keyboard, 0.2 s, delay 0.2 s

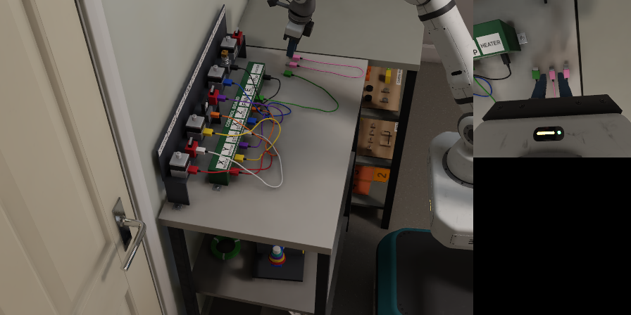R 94 1250 1590, -16 98 6, 34 0 94, 23. Base. Camera 1314, -4 73 68, 100 6 0

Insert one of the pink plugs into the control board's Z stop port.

> d2 f16 s1
